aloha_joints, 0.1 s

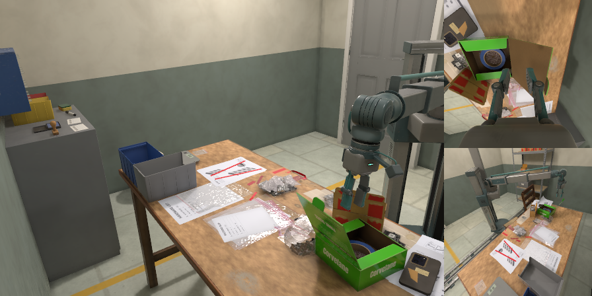R joints 32 97 264 223 -3 -91 112, 865 -519 263, 7 -10 -99, 58 -80 13, 32. Torso joints 641. Base. Camera 1623 -673 713, -90 -21 -38, -20 98 -5
[0.556, 1.696, 0.264, 0.223, -0.046, -1.580, 1.952, 0.33, 0.641, 0.000, 0.000, 0.000]

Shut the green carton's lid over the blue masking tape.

[0.571, 1.706, 0.291, 0.251, -0.059, -1.542, 1.937, 0.33, 0.640, 0.000, 0.000, 0.000]
